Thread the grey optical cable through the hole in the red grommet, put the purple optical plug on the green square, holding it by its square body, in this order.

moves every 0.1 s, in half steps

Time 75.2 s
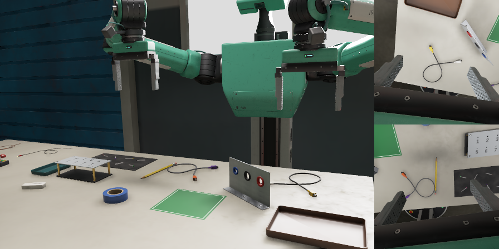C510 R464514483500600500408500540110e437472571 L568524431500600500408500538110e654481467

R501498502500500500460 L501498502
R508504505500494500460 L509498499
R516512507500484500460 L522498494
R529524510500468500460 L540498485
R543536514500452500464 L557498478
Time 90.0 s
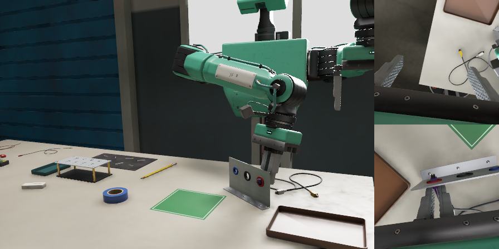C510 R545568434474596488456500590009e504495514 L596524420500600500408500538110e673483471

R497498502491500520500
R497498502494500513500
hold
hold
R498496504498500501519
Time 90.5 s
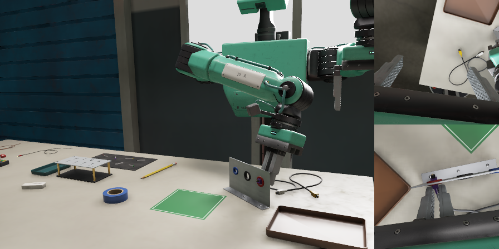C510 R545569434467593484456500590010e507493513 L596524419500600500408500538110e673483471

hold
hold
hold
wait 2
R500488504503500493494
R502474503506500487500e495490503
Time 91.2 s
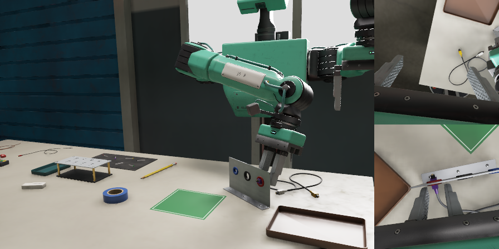C510 R545568434468593484456500590022e506493514 L596524419500600500408500538110e673483471

R502454503509498480500
R503442505512496477500
R494444501514496473500
R484454496515496470500
R465482484514498473500
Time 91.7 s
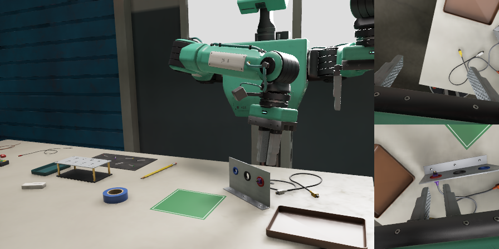C510 R544556433486599493454500589022e500490515 L596524420500600500408500538110e673483471

R454512478512500477500
R466540486507500484500
R490554499503500493500
R503548505
R506532506
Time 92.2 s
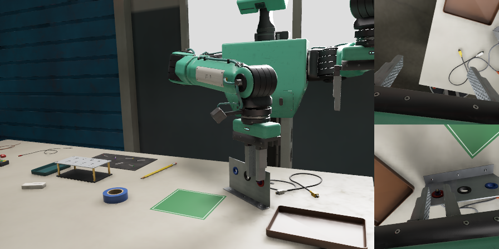C510 R538564430501600501453500588022e500499515 L596524419500600500408500538110e673483471

R501516506
hold
R499500503
hold
hold
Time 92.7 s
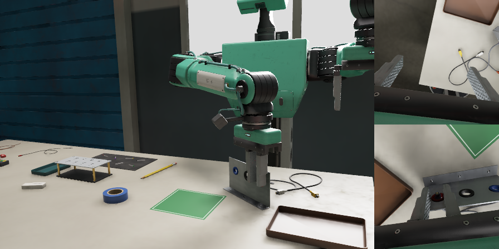C510 R538567430500600500453500588022e500501514 L596524420500600500408500538110e673483471

hold
hold
R499496505
hold
hold
hold
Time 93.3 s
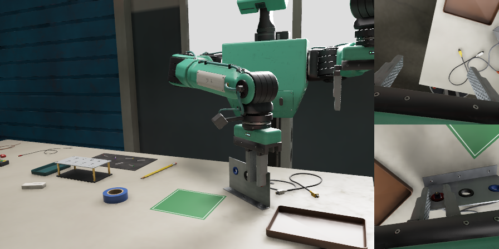C510 R538567430500600500453500588022e499501515 L596524419500600500408500538110e673483471

R498496504500500500494
Re508496498 Le493504497
R498498504500500500494
R499498503
R500498504500500500497
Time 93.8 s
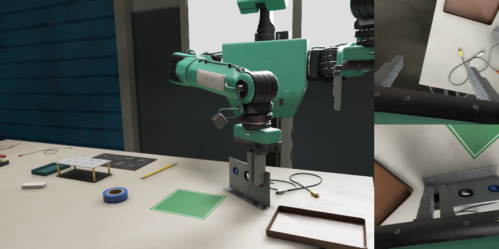C510 R538567430500600501453500588010e500500515 L596524420500600500408500538110e673483471

hold
R499498503500500500497
hold
hold
hold
R494498501501500495500
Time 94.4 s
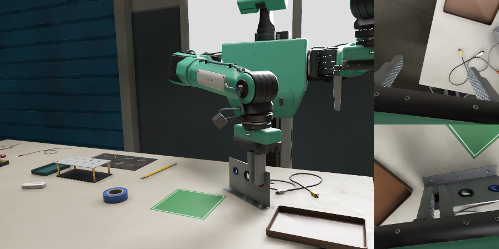C510 R538567430500600501453499588009e500500514 L596524420500600500408500538110e673483471

R488498500503500489500
R484498496504500488500
R478498494504500488500
R467500492504502488500
R451502492504504491500
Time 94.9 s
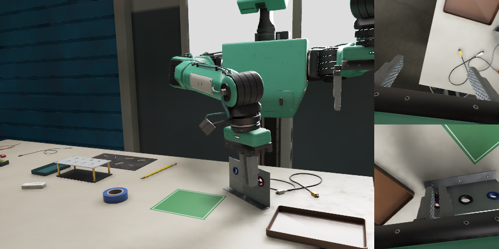C510 R534567428510599505454501589009e500503515 L596524419500600500408500538110e673483471

R438506502503512493500
R428512515501522497500
R418518523500528500500
R417520529500528500500e429506526
R420520529500528500500e435500527
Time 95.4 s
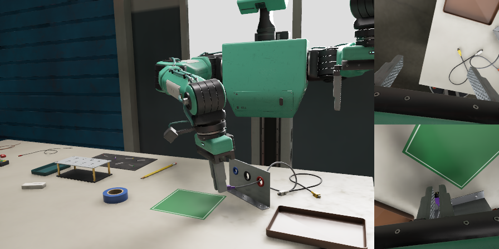C510 R516571431514599504471501596009e486505519 L596524420500600500408500538110e673483471

R420520529500528500500e437506531
R428520527500526500500
R434526526501522502500
R454522516500514500500
R473520509
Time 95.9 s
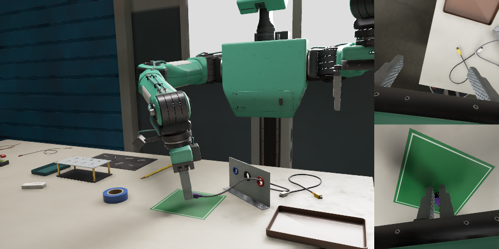C510 R498578437514599501491500600009e471507526 L596524420500600500408500538110e673483471

R489512504
hold
hold
hold
hold
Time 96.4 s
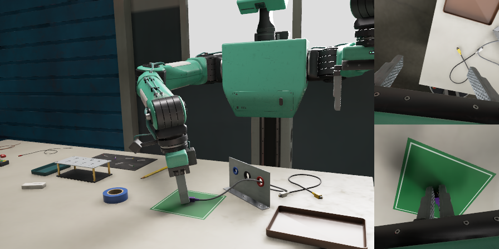C510 R497579437515599501492500600009e471508527 L596524420500600500408500538110e673483471

hold
hold
hold
hold
hold
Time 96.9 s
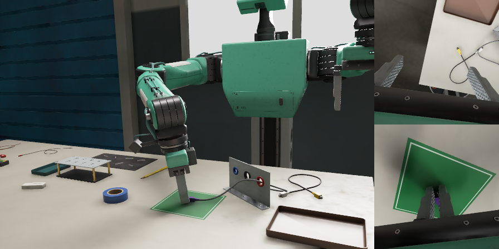C510 R497579437515599501492500600009e471508527 L596524420500600500408500538110e673483471

hold
hold
R499498503500500500531
hold
hold
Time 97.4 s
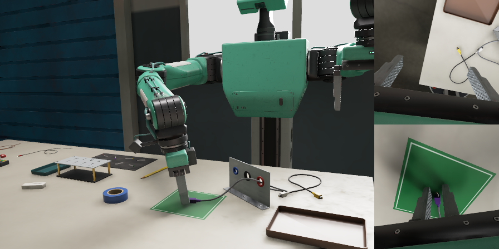C510 R497579437515599501492500600030e471508527 L596524420500600500408500538110e673483471

hold
hold
hold
hold
R500486504
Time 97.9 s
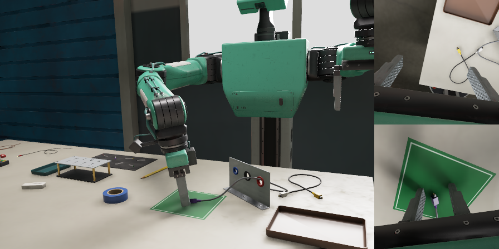C510 R497579437515599501492500600040e471508527 L596524420500600500408500538110e673483471

R500470504498500501500
R498446504499500505500
R497428502500500512500e506454494
R497416502500500516500e513442495
R498414504499500517500
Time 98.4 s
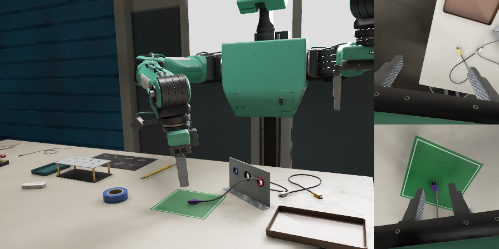C510 R496565437507600500491500600040e470498527 L596524420500600500408500538110e673483471

R496430505499500514500
R495448503499500510500
R498474504
hold
hold
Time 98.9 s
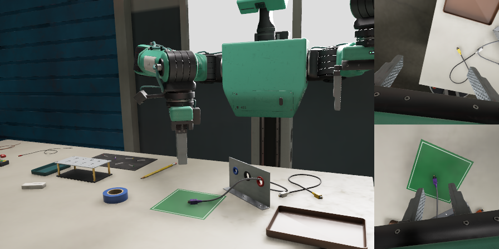C510 R496554437500600500491500600040e471492527 L596524420500600500408500538110e673483471

R499498503
hold
R503498505
R516498507501498502500
R534496510501494502500
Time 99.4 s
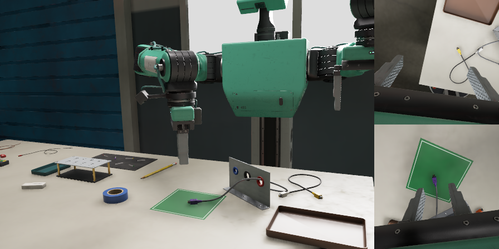C510 R497554437499600500491500600040e471492527 L596524420500600500408500538110e673483471

R558494512500490500500
R579494516499486498500e522494489
R598494520500482500500e531490486
R609492523500480500500e540494478
R618492525500480500500e545498478
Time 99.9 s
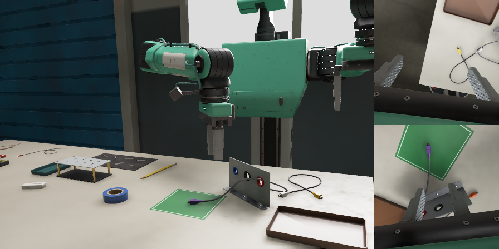C510 R519553441499600500478500597040e477489524 L596524420500600500408500538110e673483471

R618492525500480500500e549498477
R617492523500480500500e556500476
R617496523500480500500e562500475
R612508524500480500500e563506476
R599526522501482497500e558520477
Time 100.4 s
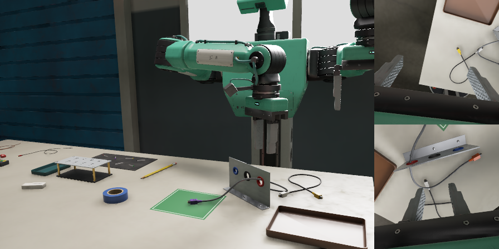C510 R550553446499600500460500592040e491488518 L596524420500600500408500538110e673483471

R577550517501486497500e550536479
R557566513500490500500e544542483
R537570511500494500500e534544487
R528562509499496498500e522538494
R517548506
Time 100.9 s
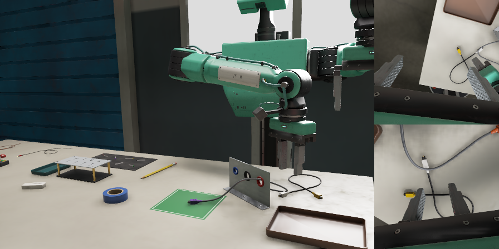C510 R564569449499600500453499588040e500497515 L596524419500600500408500538110e673483471

R510532506500498500500
R505512504500498500500
hold
hold
hold
